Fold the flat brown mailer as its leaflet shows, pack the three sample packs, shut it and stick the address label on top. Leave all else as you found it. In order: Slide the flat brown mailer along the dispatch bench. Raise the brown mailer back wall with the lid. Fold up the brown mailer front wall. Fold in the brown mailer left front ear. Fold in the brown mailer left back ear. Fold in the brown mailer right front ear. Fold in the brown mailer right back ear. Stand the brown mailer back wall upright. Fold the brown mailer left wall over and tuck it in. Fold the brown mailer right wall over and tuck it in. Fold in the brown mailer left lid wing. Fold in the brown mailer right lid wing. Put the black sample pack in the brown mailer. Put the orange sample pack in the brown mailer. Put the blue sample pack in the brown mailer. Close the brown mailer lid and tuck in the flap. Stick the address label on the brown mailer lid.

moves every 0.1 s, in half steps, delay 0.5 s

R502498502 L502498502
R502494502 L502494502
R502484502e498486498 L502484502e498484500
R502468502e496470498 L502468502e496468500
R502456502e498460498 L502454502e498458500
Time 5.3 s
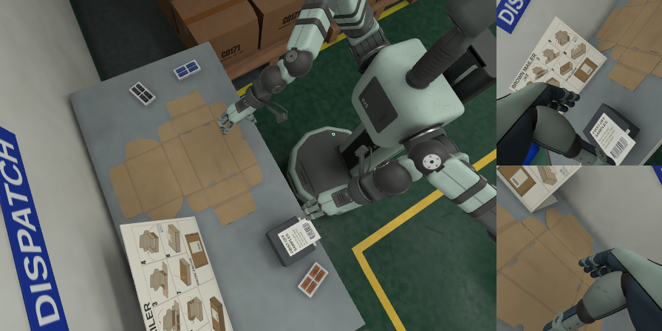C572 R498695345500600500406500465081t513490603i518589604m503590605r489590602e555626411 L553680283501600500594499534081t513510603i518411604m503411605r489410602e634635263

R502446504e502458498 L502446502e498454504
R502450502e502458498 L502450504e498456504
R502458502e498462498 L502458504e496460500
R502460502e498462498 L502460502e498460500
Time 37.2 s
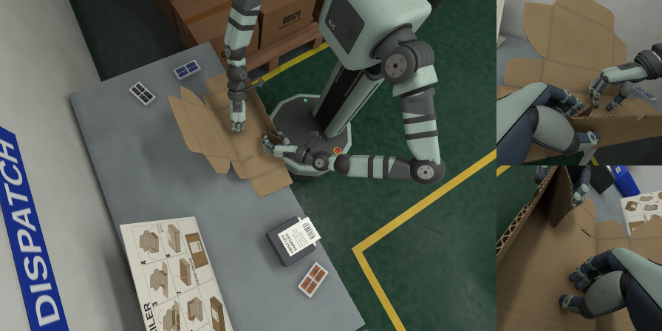C572 R499741369500600499501499400019t513523604i518555605m504554605r490555602e508633428 L528734356461535585591500542028t512480605i517439605m503439605r489437602e630686310

Lt502478488i501521492m501508498
Rt497501500 L498502504t501483491i499516494m500506498r500504500
L494498504t499487494i495511496m500503499r500502500
Rt498502500 L490496499t499493497i497504499m500501500r500499500
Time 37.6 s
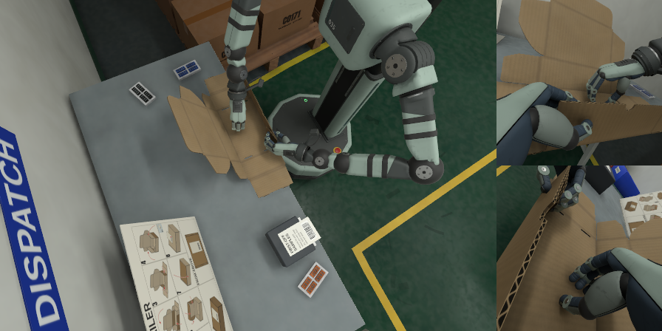C572 R499741369500600499501499400019t513523604i518555605m504554605r490555602e508633428 L529735358461535585591500542003t514463600i517446604m503447603r489444602e630687310

L492496495t501499500i502500500m501500500r500499500
Rt498502500i501498499 L493494493i503500500r500498500
Rt498502500 L493494491r500499500
Rt498502500 L495494490
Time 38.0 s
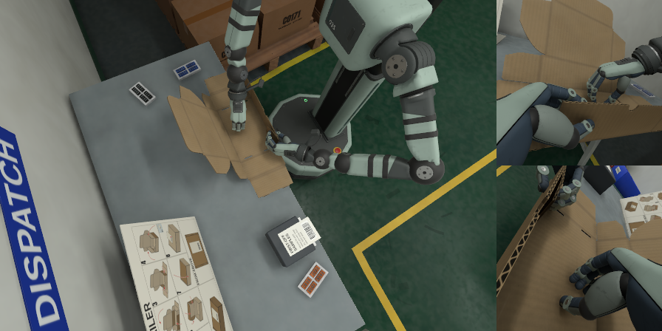C572 R500741369500600499501499400019t512523604i517554605m504554605r490555602e508633428 L530735358461535585591500542003t516465602i523449604m504449603r489448602e630686310

L497494486t501496498
Ri500500501 L497496484t501498498i501497500m500496500r500496500
Ri500501500 L499498484t500501498i501495500m500495500r500495500
Ri500502500m499499500 L501500482t500500498
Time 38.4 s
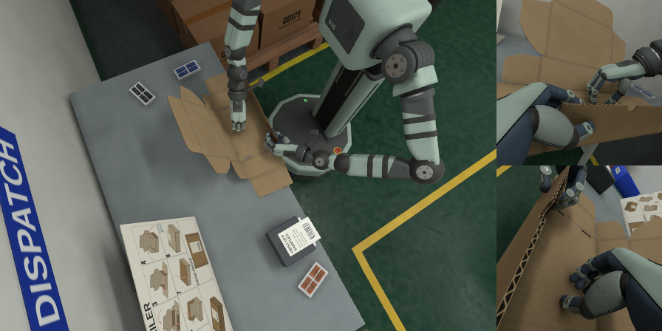C572 R500741369500600499501499400019t512523605i517555606m504554605r490555602e508633428 L529734357461535585591500541007t515467603i521447604m504449603r489447602e630686310

L503500482t499503499i499497500m499497501e508498503
Rt497499500 L505500482t499506500i498496500m499495501r500496500
Ri499501501 L507498483t498508501i497496501m499495501
L510498479t498511502i497494501m500494501r500496500
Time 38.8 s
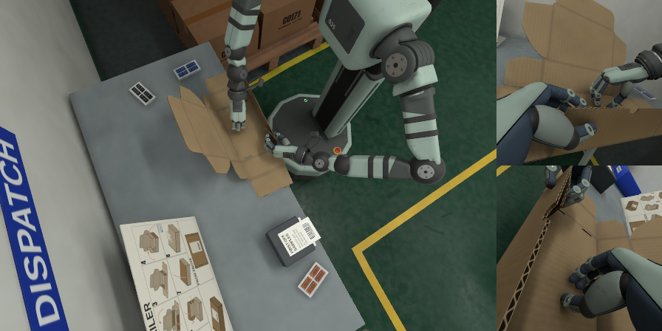C572 R499741370500600500501500400016t513525604i518553605m504555605r490555602e508633427 L528734355461535585591500541010t515469603i522446604m504448603r489446602e630685310

Rt498499501 L516498477t498509502i497496501m500495501
L520498478t498510501i498495500m500495501r500496500
Ri500503501m501501501 L524498474t499511500i499493500m500493500r500493500
L520500480t500508500i499490500m500491500r500491500
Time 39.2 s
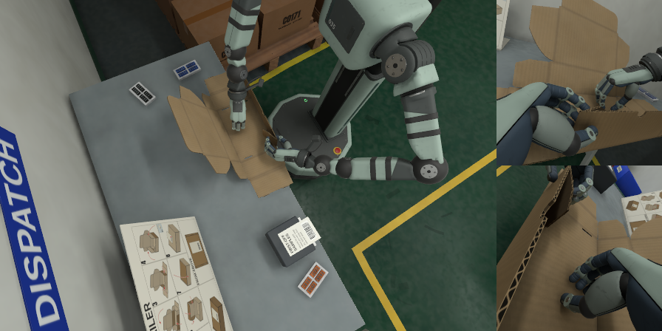C572 R499741370500600500502500400016t512525604i518554605m503554605r490555602e508633427 L530734351461535585591500541020t515475602i522441604m504442604r489441602e631684310

Lt501506500i500491500m500491500r500491500
Ri500503501m500501500 Lt501502500i500495500
Rt499498500 Li500499500m500498500
Ri500504501 Li500501500
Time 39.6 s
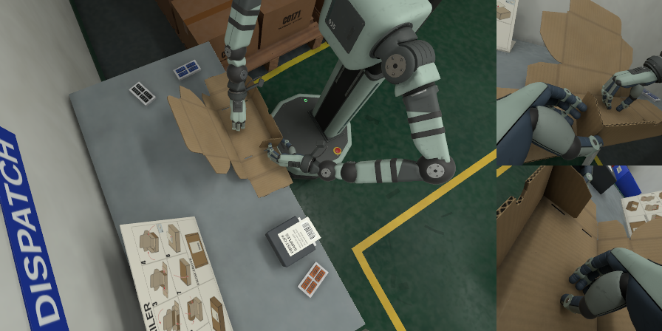C572 R500741370500600500502500400016t512525604i517553605m503554605r490555602e508633427 L533733346461535585591500542039t512487604i518435605m504436605r489437602e633680309

hold
L493500493500496500500t500499500i500502500m500502500r500501500
Ri500505501 L473500468494482496500t500496500m500501500
Rt499498501 L451498438489466491500t500489500i500505500m500503500r500505500
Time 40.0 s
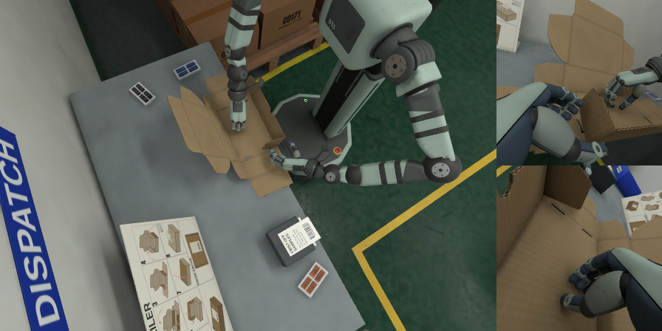C572 R500741370500600500502500400016t512525605i518553605m504554605r490555602e508633427 L536733343461535585591500542058t513495604i518425605m503426605r489427602e635678309

L434498418487456489500t500497500i500503500m500503500r500503500
Ri500506501 L425500410487454491500t500497500m500502500r500503500
L421506405489464493500t501486498i500509499m500505499
Ri500506502 L420512403493476493500t500501500i500502500m500502500
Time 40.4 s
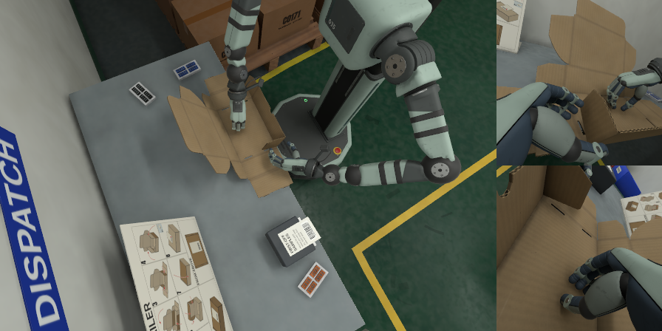C572 R499741370500600500502500400016t512524604i518553605m504554605r490555602e508633427 L535733342459535584590500544056t513495604i518426605m503426605r489426602e635678309

L415516407
L410516420500496500500
Rt499497501 L402510448502498504500e404542516
L405504482505500506500e408538523
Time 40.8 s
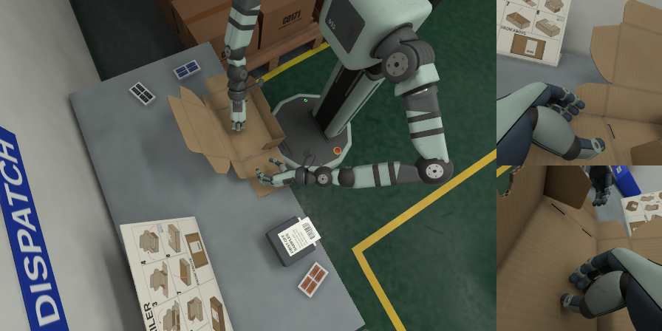C572 R499741370500600500502500400016t512525604i518554605m504555605r490555602e508633427 L520734323439546564572500569047t513489604i518430605m503429605r489430602e631680308

Ri500507501 L434504527513500513500e444538526
L473502556517502517500t500502500i500498500m500499500r500499500
Ri500508501 L518500552507506509500
L544492530496510498500t500502500i500498500m500498500
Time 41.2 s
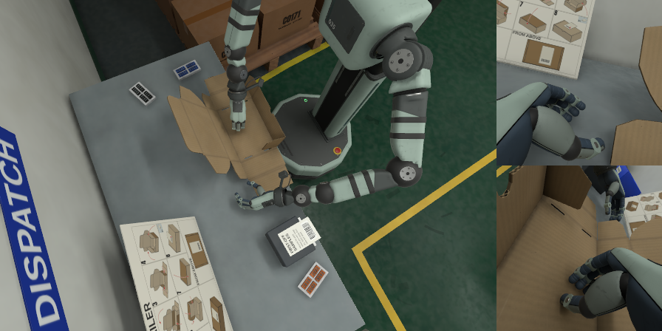C572 R499741370500600500502500400017t512525604i518553605m504555605r490555602e508633428 L501737304435548559567500574045t513489604i518432605m503431605r489430602e615688309

L545494518494514496500t500504500i500496500m500496500r500497500
Rt499496501 L533494517496516498500t500503500i500498500m500499500r500498500
Rm500499500 L521494516500516500500t500507500i500496500m500496500r500496500
L513492517504514502500t500505500i500499500m500499500r500499500
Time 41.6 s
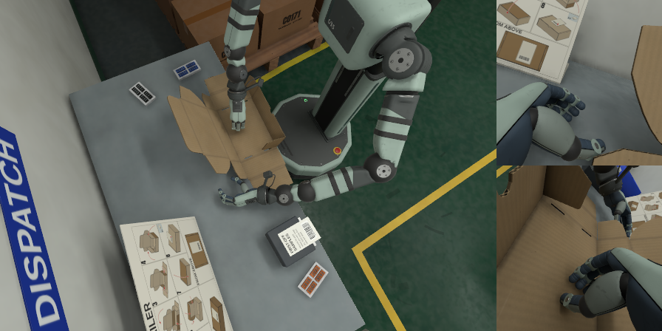C572 R499741370500600500502500400016t513525604i518554605m503555605r490555602e508633428 L490737310432536564568500573047t513491604i518431605m503430605r489430602e603696313

Rt498495501 L507494519504516502500t500508500i500496500m500496500r500496500
L504494522504520502500t501505500i500498500m500498500r500498500
L502494528506524502500t501508499i500495500m500495500r500495500
Ri499506502 L497496534506526502500i500497500m500497500r500497500
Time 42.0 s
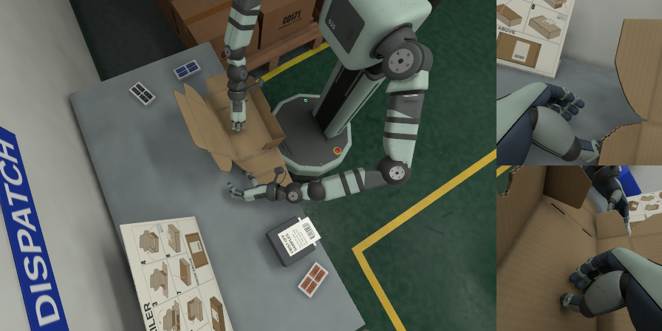C572 R499741370500600500502500400017t513525604i518554605m503555605r490555602e508633427 L498736314439540569575501566052t512493604i518428605m503428605r489428602e610692311

L487494541506524504500t501510499i500495500m500495500r500494500
Rt498495501m500501500 L480496545508518505500t501507499i500498500m500498500r500498500
L483496541506510502500t501507499i500497500m500496500r500496500
Ri500508501 L489496535504504500500t501498500i500501500m500501500r500501500e495516510
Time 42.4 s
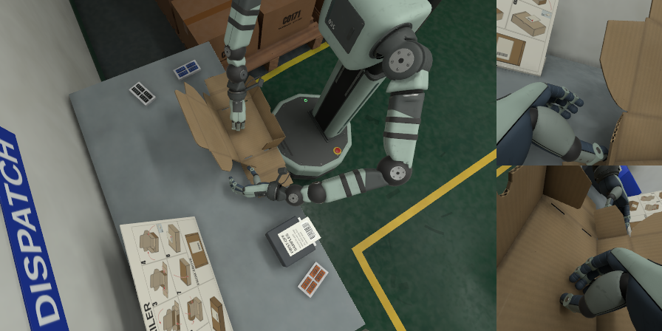C572 R499741370500600500502500400017t513525605i518555605m504554605r490555602e508633427 L500734319448536578583500555061t512498605i518424605m503424605r489424602e610691310

Rt499495500 L494498528504500500500t500492502i499502500m500502500e499514508
L496500524504500502500t500483503i499507501m500505500r500504500
L498500520t501471501i499514501m500508500
Ri501508502 L499500518t501472498i500515500m500508499r500505500
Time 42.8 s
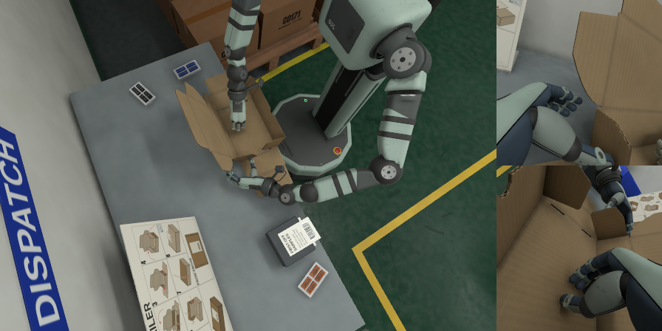C572 R499741369500600500502500400017t512524605i517553605m504554605r490555602e508633427 L498733328460530587591501541074t512507604i518419606m503420605r489419603e604691311

L501500516t502465492i500519498m500510499
Rt499496501 L503502514502500500500t503472490i500517497m500509499r500505500
L505504512t502479491i500523494m500516498r500504500
Rt498497501i500509502 L505506512t500494497i500512497m500511499
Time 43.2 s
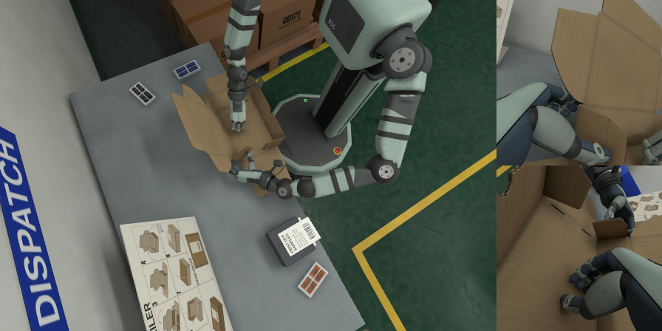C572 R499741369500600500502500400017t512524604i517554605m504554605r490555602e508633427 L497732333461527588591501540062t513497606i517423606m503422605r489421603e604694312

L505508512t499506502i500498500m500498500r500499500
L505508510500500500500t499506504i500494502m500492501r500499500
Ri500509502 L503506512t499506503i500494502m500492501
L501504512t499502502i500498501r500501500
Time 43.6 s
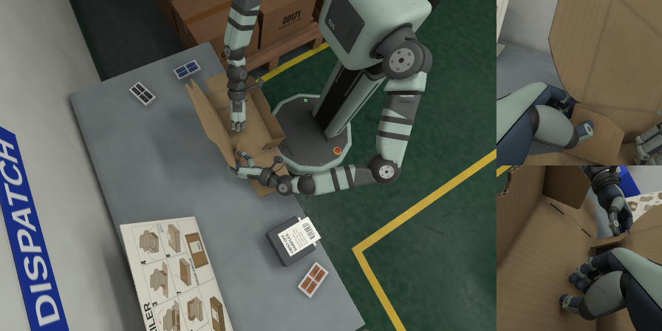C572 R499741369500600499502499400018t513524604i518554605m504554605r490555602e508633428 L498732336461526588591500541012t515462600i517440605m503434604r489426603e605694312

Rt498497501 L501506514t500501500m500498500r500499500
L499506514t500501500i500501500
Ri500510502 L499504514t500501500i500501500r500499500
Rt498497501 L497502512t499509502i500503499m500501501r500502500
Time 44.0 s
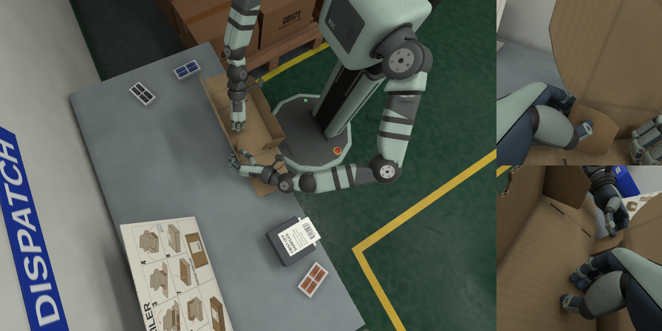C572 R499741370500600499502499400017t513524604i518554605m504555605r490555602e508633428 L499734338461526588591500541015t514465601i517440605m503436604r489427603e606695313

L495502510m500504501r500506500
L495502508t499508502m500506501r500509500
L493502507t500505501i500501500m500508500r500510500
L492502505r500511500
